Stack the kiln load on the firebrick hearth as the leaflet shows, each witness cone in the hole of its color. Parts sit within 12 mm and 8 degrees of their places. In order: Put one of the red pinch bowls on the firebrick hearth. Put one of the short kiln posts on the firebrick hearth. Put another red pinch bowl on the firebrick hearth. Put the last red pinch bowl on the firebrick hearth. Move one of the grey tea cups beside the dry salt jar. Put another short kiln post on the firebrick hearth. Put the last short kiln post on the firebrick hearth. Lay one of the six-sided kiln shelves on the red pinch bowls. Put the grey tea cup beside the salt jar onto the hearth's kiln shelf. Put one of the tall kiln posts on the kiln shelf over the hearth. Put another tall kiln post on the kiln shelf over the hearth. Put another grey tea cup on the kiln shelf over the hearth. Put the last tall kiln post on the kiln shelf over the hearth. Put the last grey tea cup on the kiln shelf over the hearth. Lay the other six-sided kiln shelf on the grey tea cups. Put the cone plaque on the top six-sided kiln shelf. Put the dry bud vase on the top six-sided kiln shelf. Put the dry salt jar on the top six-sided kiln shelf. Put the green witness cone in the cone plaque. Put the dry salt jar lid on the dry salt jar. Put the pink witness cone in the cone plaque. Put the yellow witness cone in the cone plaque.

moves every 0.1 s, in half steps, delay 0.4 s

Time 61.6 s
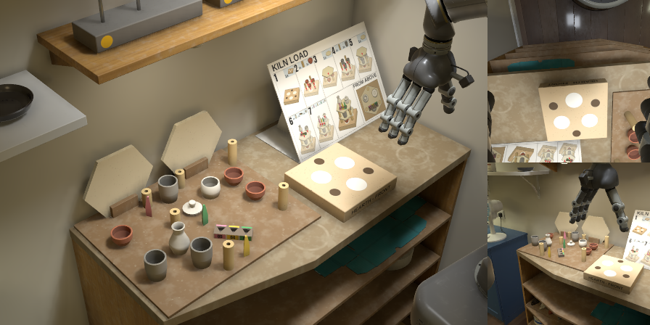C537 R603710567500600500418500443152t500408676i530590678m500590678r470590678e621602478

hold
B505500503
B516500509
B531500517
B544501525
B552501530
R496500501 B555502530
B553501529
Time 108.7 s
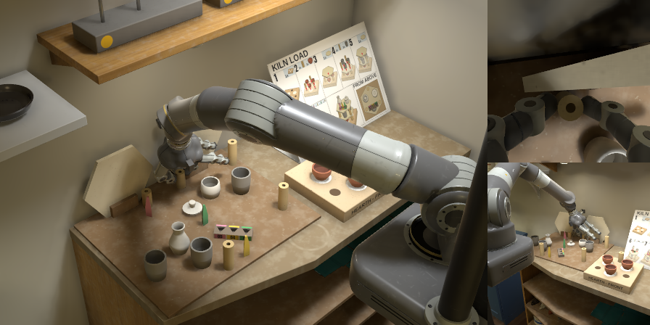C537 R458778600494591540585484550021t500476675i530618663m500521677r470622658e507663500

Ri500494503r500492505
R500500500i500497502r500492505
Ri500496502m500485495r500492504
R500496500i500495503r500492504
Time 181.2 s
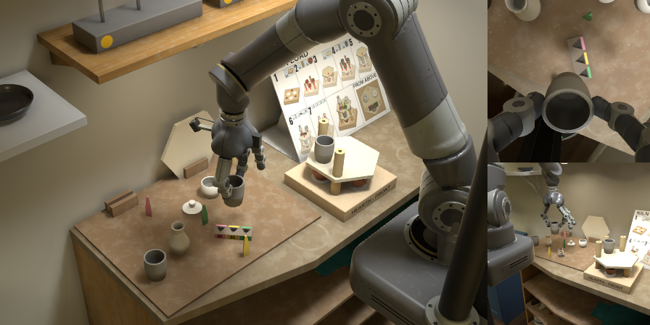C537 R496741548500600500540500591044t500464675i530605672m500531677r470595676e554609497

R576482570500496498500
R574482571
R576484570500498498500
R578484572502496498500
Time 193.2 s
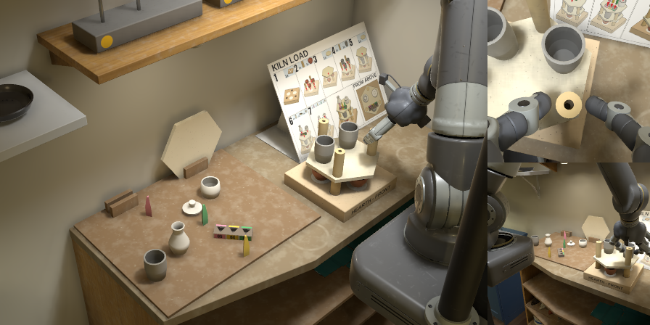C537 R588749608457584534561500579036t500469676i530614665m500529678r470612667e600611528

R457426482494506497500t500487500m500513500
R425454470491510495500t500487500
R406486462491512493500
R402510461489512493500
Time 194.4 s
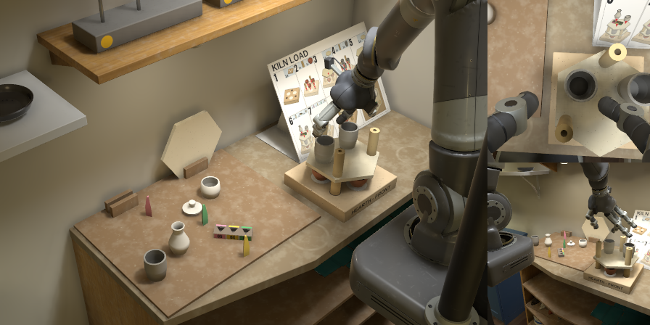C537 R550734592472592528575504566063t500456676i530624657m500542678r470624657e585602503

R410524447491514493500
R412524445491512493500
R412524443491512495500
R414524443491512495500
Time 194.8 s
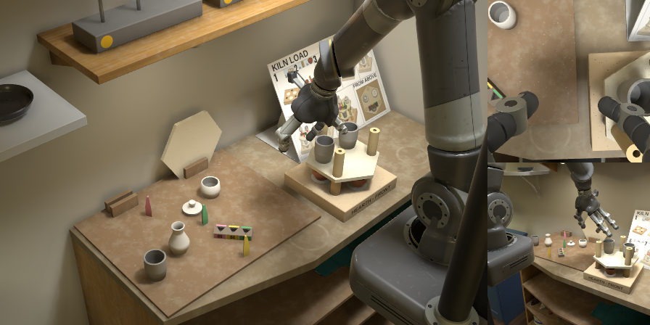C537 R532739583478595523581505559063t500456676i530624657m500542678r470624657e578603504

R415524441491510495500
R417524438492510497500
R417524437492510497500
R419524436491510495500
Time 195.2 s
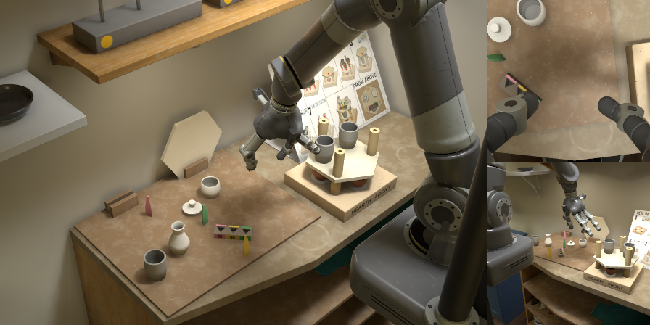C537 R512744571485597519586504550063t500456676i530624657m500542678r470624657e564607502

R419524436491510495500
R419524434492510497500
R421522434494508497500
R422522432494508497500
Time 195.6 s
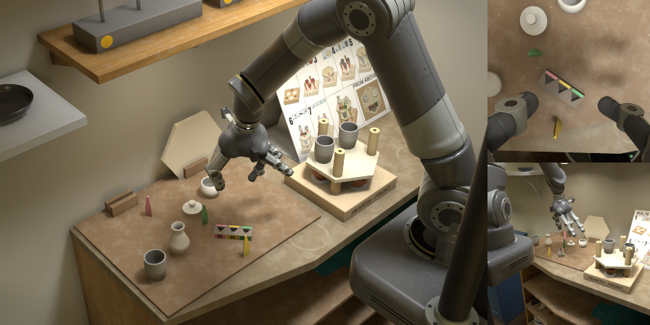C537 R492750555490599513591503542063t500456676i530624657m500542678r470624657e547613497

R422524432492508497500
R422524432492508497500
R424524433494508497500
R429522435494508497500
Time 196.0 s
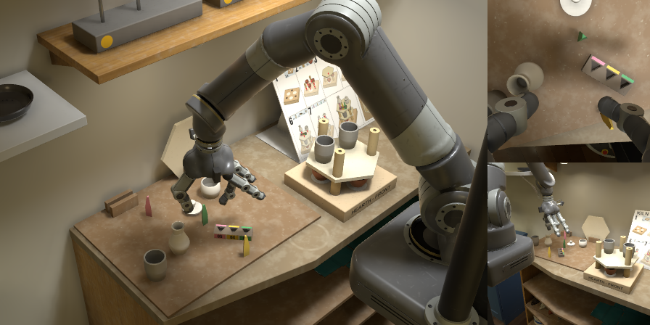C537 R474755540495600508594502535063t500456676i530624657m500542678r470624657e535621491

R442518445494508497500
R458512461496506499500
R479506481
hold
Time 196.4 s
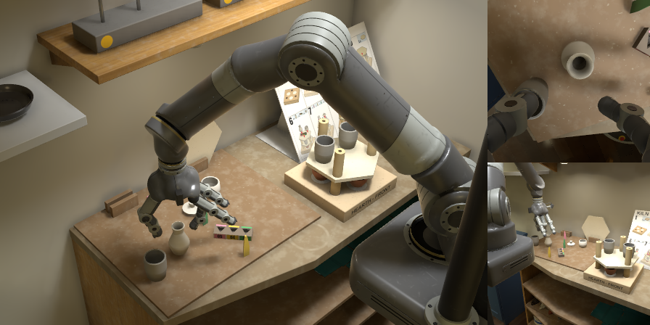C537 R457761525499600503596500528063t500456676i530624657m500542678r470624657e524630486

R500498500
hold
hold
R500500500
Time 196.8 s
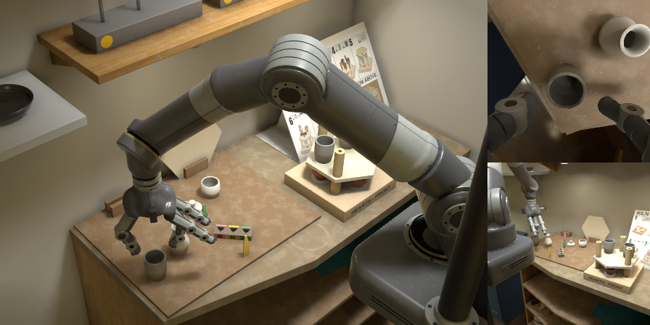C537 R450763518501600501597499525063t500455676i530624657m500542678r470624657e521634484

hold
R498500502
hold
hold
hold
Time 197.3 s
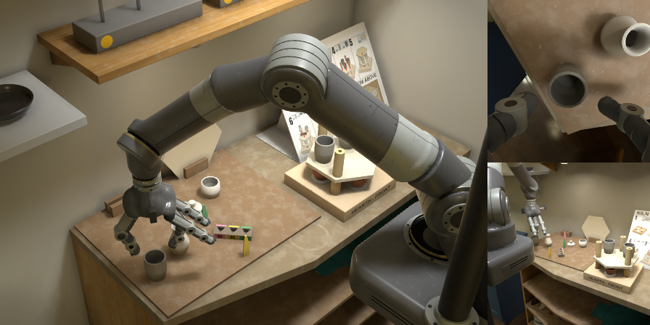C537 R450763518500600500597500525063t500455676i530624657m500542678r470624657e521634484

R500522500t500502500m500497500
R500544500t500505500i500496503m500492499r500498502
R500554502t500502500i500500501m500498500r500500499
R500546500t500506499i500497503m500493499r500498501
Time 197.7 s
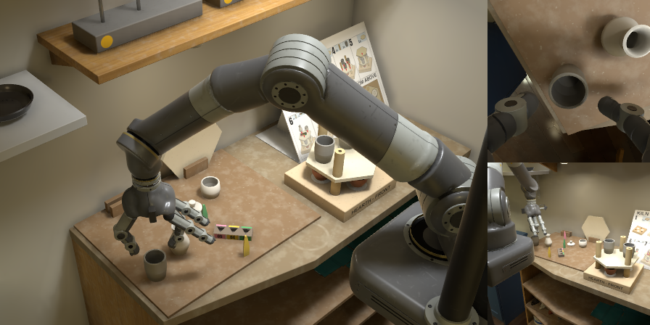C537 R449763518500600500597500525063t500455676i530624657m500542678r470624657e521634484

R502528500t500505500i500502498m500496500r500501499
R500510500
Rt500504501m500498501
Rt500502500i500501500m500497500
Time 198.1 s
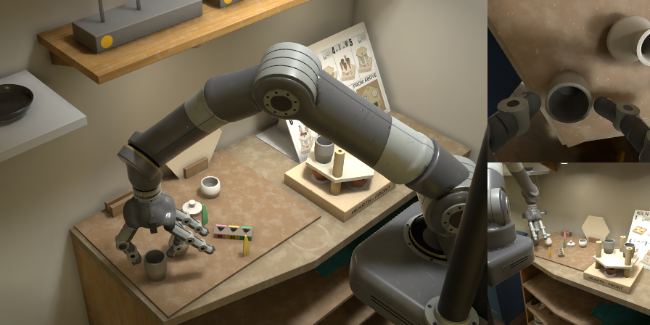C537 R449772518500600500597500525056t500458676i530623658m500538678r470622659e518638485

Rt500505499i500497503m500491498r500500499
R500496502t500508498i500493506m500486497r500496504
R500482502t500509498i500493506r500492506
R500466500t500509498i500492506r500493506
R502458500t500510498i500492506m500488497r500492506
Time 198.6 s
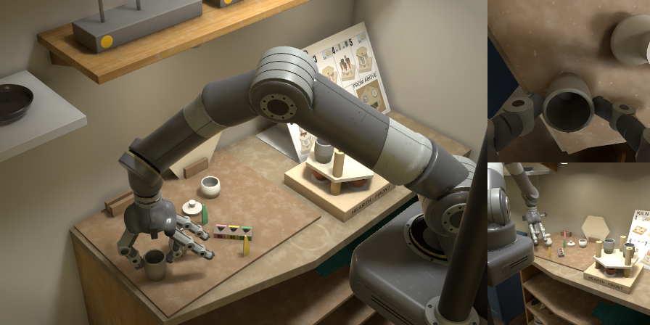C537 R449775518500600500597500525046t500463676i530625657m500533678r470622660e516640485

R502460500i500492506r500492505
R500476500t500509498i500492505
Ri500492505m500487497
Ri500492505r500494503
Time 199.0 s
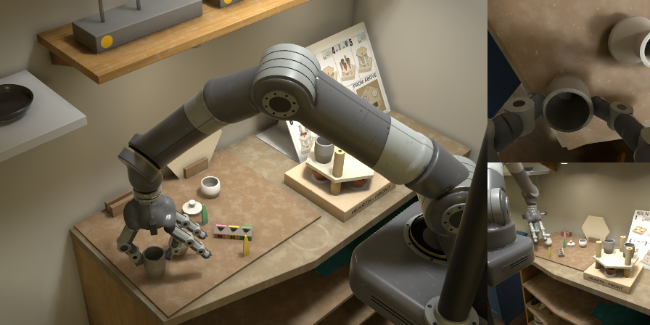C537 R449771518500600500597500525043t500464676i530617663m500531678r470614666e518638485

Ri500492505r500493504
R500496500
R500474500r500495502
R502450502
